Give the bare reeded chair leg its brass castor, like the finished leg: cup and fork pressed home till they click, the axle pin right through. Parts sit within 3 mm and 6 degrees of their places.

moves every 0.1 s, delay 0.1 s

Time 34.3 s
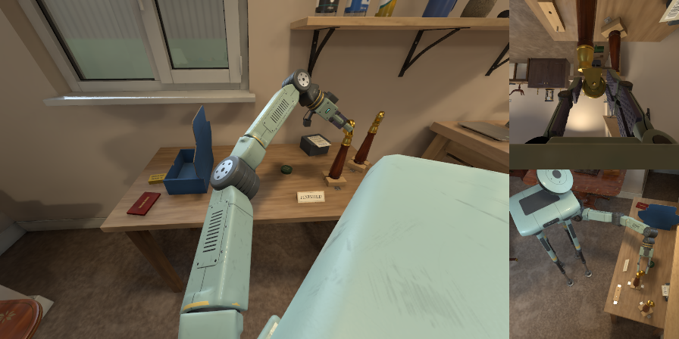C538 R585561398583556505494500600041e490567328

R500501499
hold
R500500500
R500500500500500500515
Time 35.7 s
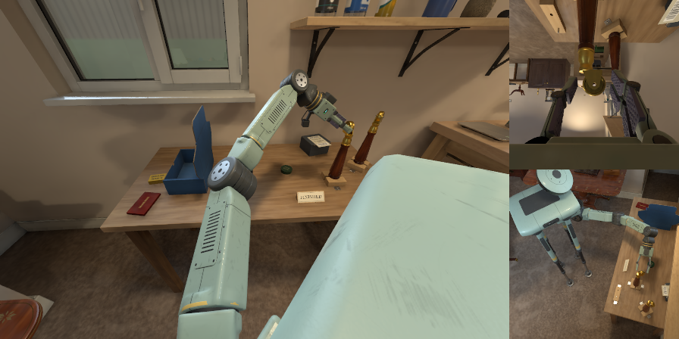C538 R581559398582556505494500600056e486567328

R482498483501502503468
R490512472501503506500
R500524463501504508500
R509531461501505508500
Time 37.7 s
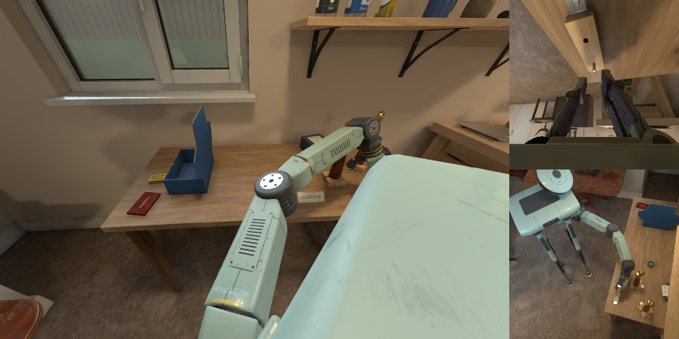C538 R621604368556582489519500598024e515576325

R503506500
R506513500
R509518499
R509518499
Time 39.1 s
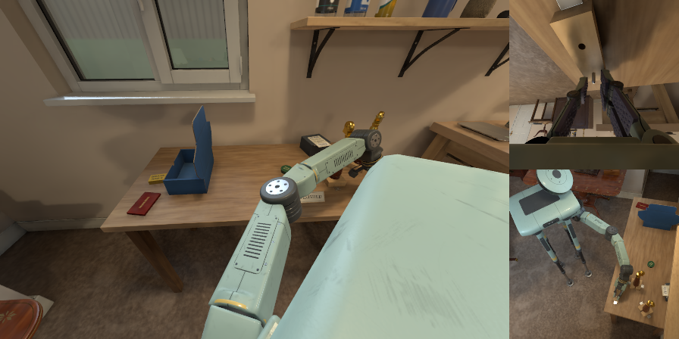C538 R626613367556582489519500598014e519580324

hold
hold
hold
hold
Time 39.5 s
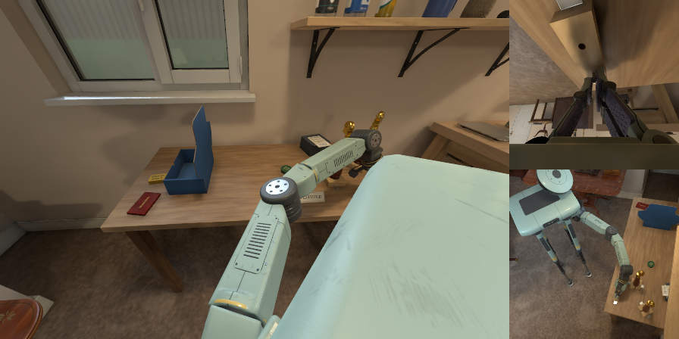C538 R626613367556582489519500598005e519580324

hold
hold
hold
hold
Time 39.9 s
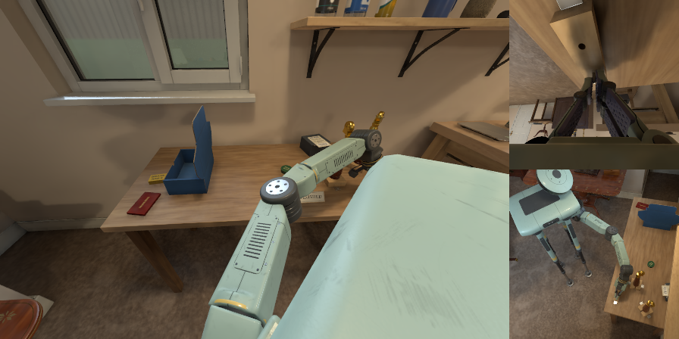C538 R626613367556582489519500598004e519580324

R500489500
R499479500501501500500
R493473501505505499500
R488472503508509497500
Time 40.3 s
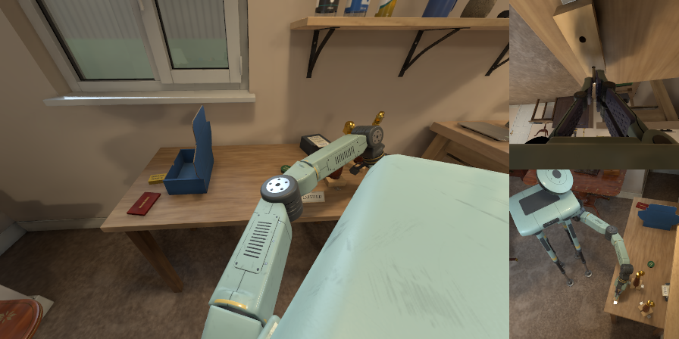C538 R626607367556582489521499598004e518576324

R483477503510512496500
R482483503511513497500
R481486503512514497500
R481488503513515497500e480503505
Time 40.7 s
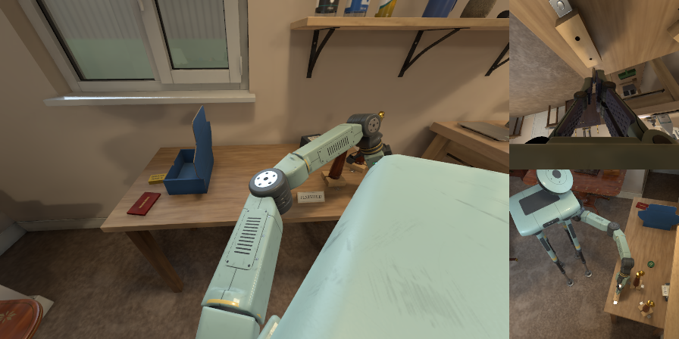C538 R618598368558581492537482591004e509574327

R481490503513515496500
R482491503512514496500
R482492503512514497500
R481492503513514498500
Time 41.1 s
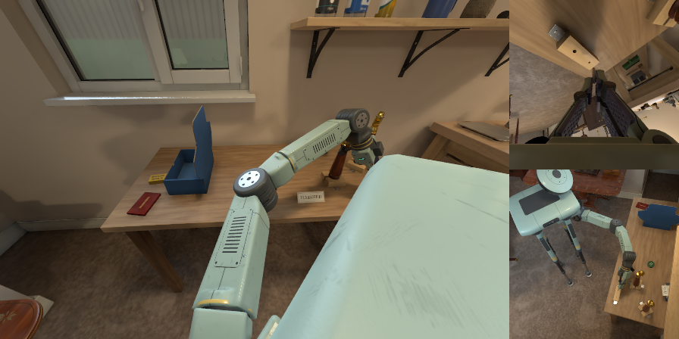C538 R610594370561579495554463575004e499577328

R481493503513513498500
R481492503513514497500
R482492504513514497500
R483492504513513498500
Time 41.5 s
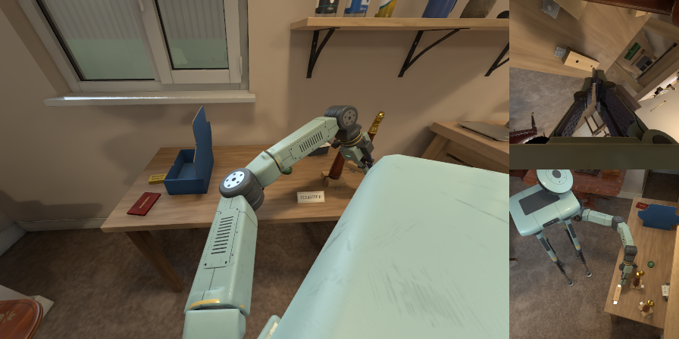C538 R602590371564577498566447553004e490578329

R482492504513513498500
R482492503513513498500
R483492504514514498500
R484492505514514498500
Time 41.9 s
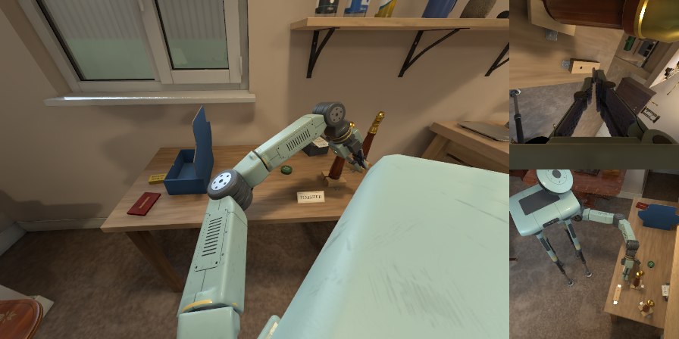C538 R594587373566575500572436527004e483579329

R484491505514513498500
R484491505513513498500
R486491505514513499500
R486491507514513499500
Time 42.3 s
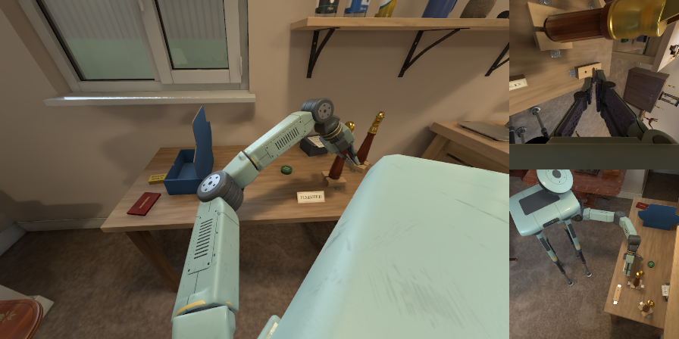C538 R587583375568573502573432497004e477579329

R487491506514513498500
R487491507514513498500
R488491507514513498500e494503500
R489491508514513499500e495503500
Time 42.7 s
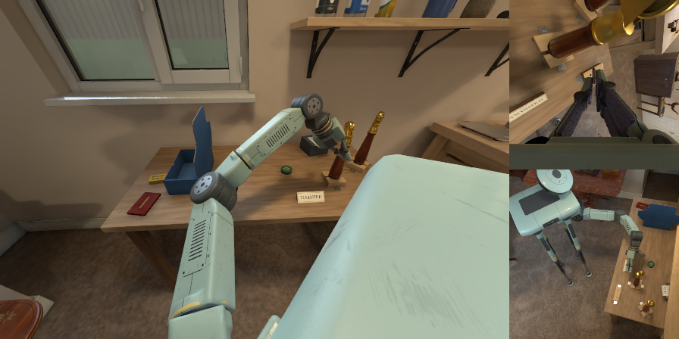C538 R581579378571570504568433468004e474580328

R489491508514512499500e497503499
R490490508514512498500e497500500
R491490509515513498500
R492489510515512498500
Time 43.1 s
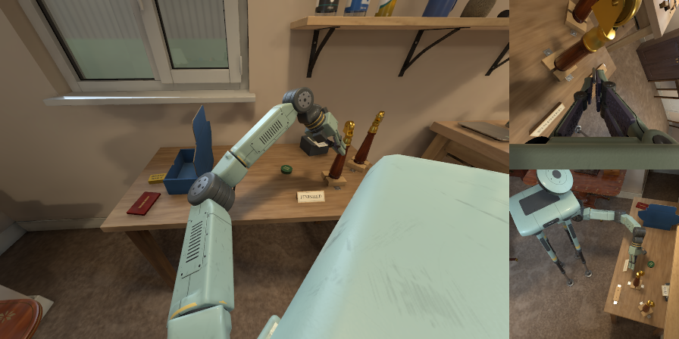C538 R577575381573568505559440446004e473580328

R493490510515512499500
R493490511515512499500
R494489511515512498500
R495489511515512498500
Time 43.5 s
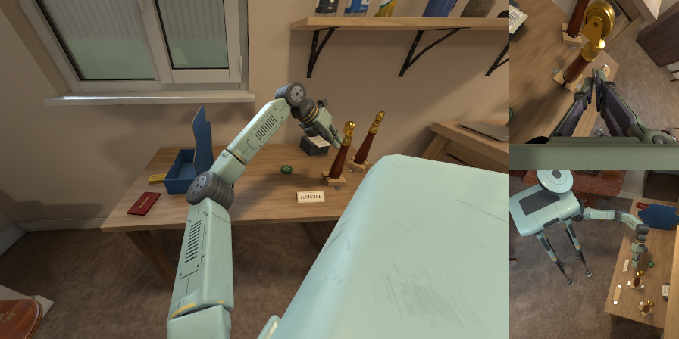C538 R573570386576565506544456422004e473578328

R496490512515512498500
R496490512515512499500
R497490511516512499500
R499491511515511498500
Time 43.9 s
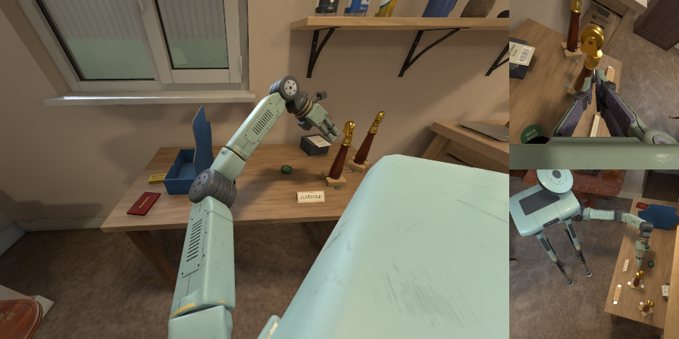C538 R571565391579561506526475407004e475576328

R500491512515511498500
R502492512515510498500
R507496510513508499500
R510500508510506499500
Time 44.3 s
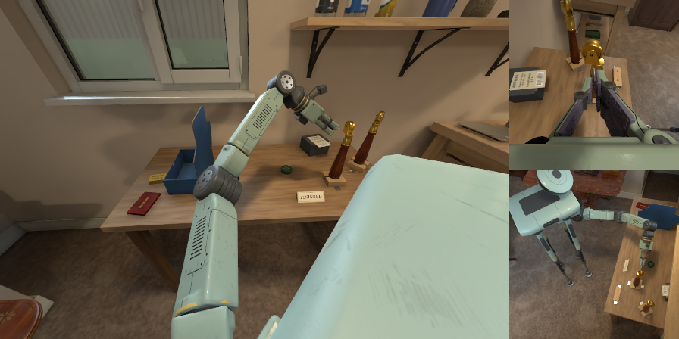C538 R572561396581558506510496401004e480573329

R508501504
hold
hold
R499500500500500500500
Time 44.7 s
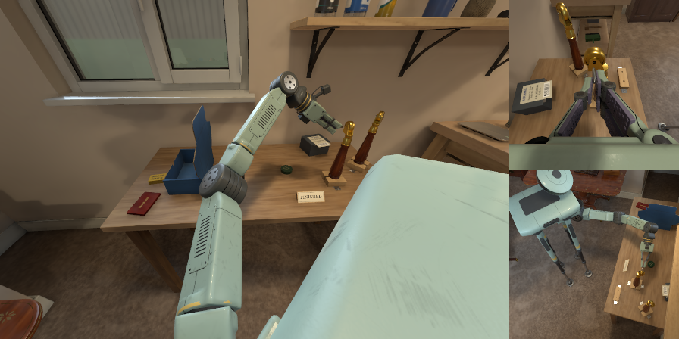C538 R575562398582557507506503400004e481573329

hold
hold
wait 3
R504499500502502500500
R508498501504503501500
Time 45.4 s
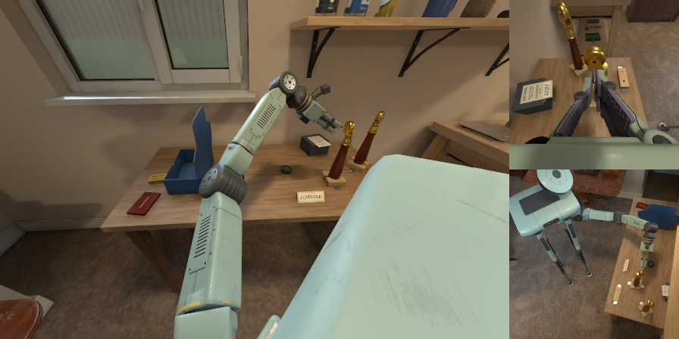C538 R575562398582557506505504400004e482573329

R510498501504502501500
R510499500502501500500
R509500501501501500500
R509500501
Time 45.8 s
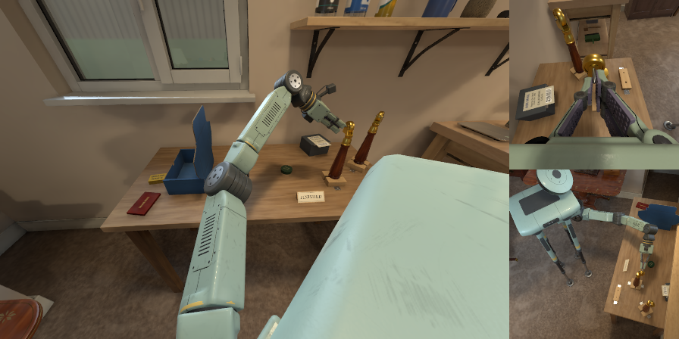C538 R579561398582557506502507400004e486571329

R506500500
hold
hold
R500500500500500500510
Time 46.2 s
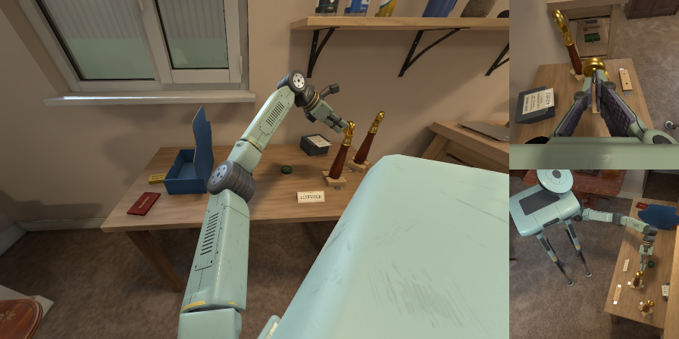C538 R581561398582557506502508400004e487571329

R500500500500500500508
hold
hold
hold
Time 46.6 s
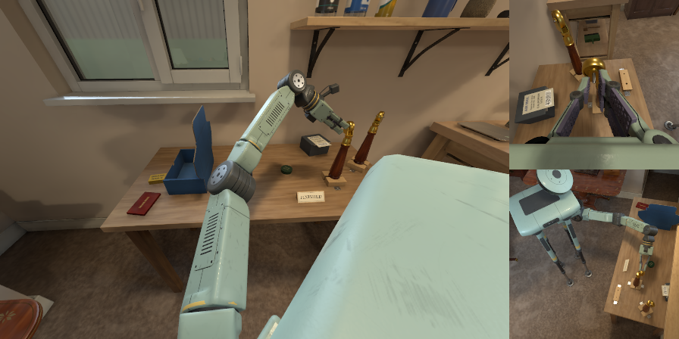C538 R581561398582557506502508400014e487571329

R495501500
R488502499
R484503499
R486504499
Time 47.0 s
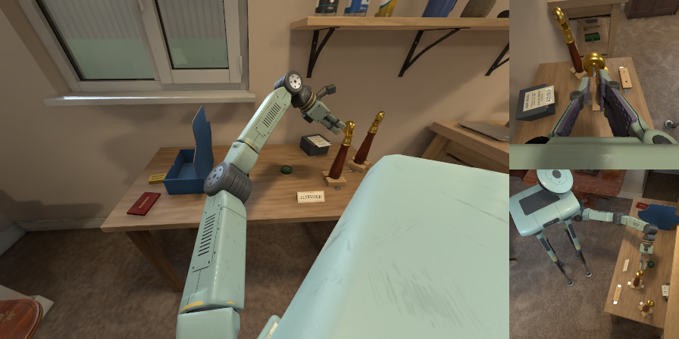C538 R577562398582557506502508400014e483572329

R490503501
R495501504
R499500507
R502500508
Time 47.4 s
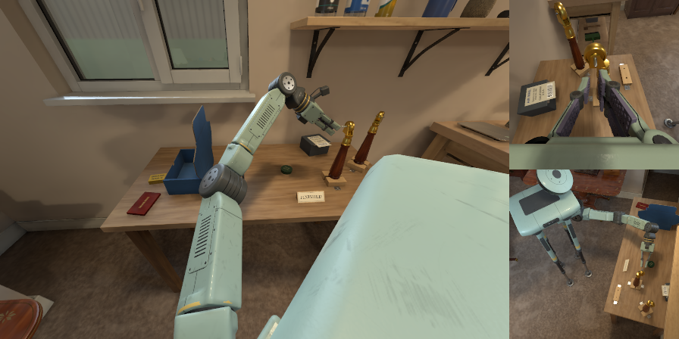C538 R574563399582557506502508400014e482573329

R505499507
R507499504
R507500501
R507501500
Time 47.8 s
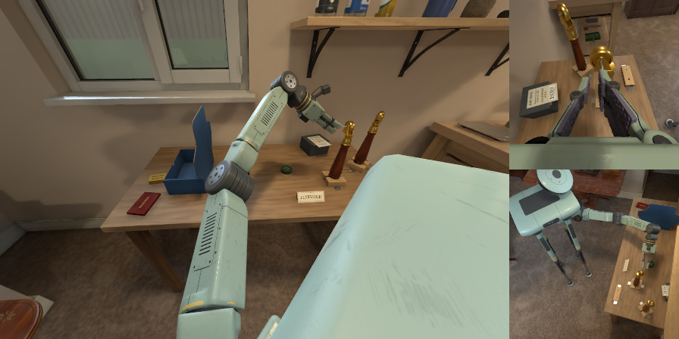C538 R576563401582557506502508400014e486570329

R507500501
R507500501
R508501500
R509501500
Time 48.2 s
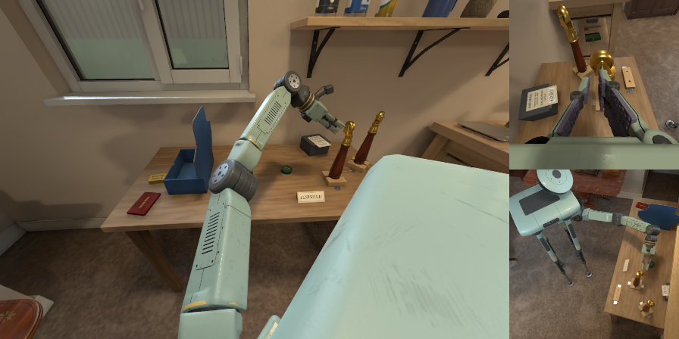C538 R579562402582557506502508400014e489569329

R507501500
hold
hold
R500500500
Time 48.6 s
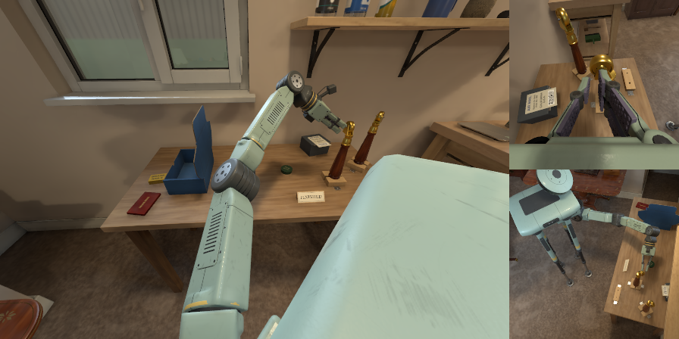C538 R580562402582557506502508400014e490569329

R492491500
R483480499500500500540
R478469498500500500540
R478462498500500500540
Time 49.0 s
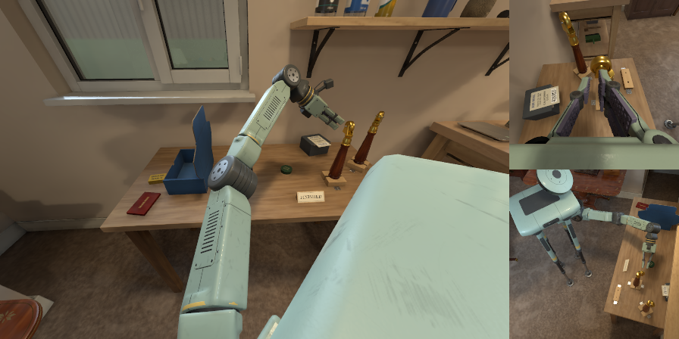C538 R574554401582557506502508400018e488564328

R481464498500500500540
R486472499500500500540
R492483500500500500536
hold
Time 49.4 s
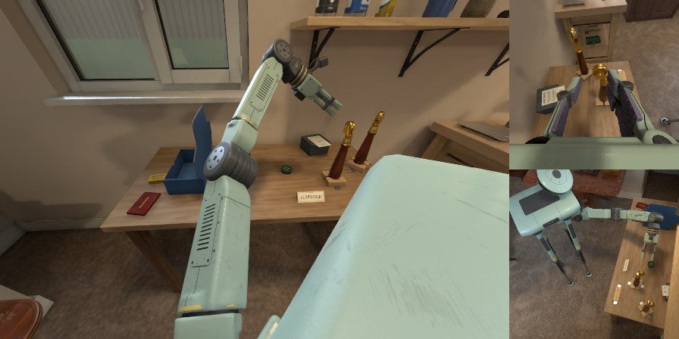C538 R568542401582557506502508400052e488554326

hold
hold
hold
hold
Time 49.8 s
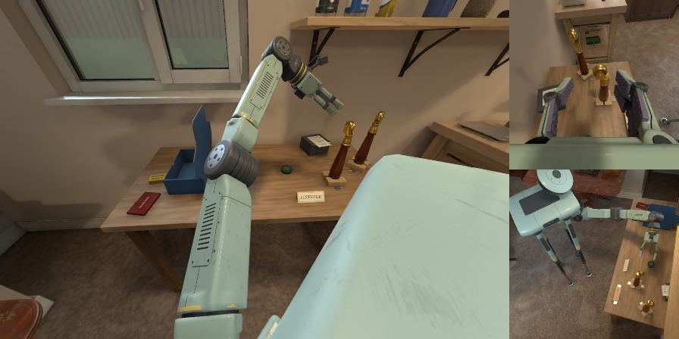C538 R568542401582557506502508400070e489554326

hold
hold
hold
hold
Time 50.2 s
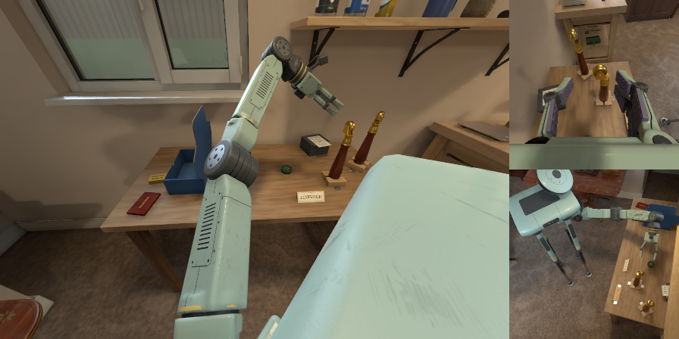C538 R568542401582557506502508400070e488554326

hold
hold
hold
hold
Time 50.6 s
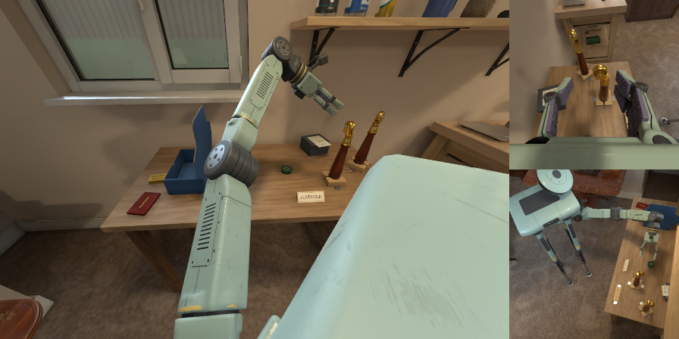C538 R568542401582557506502508400070e488554326

done
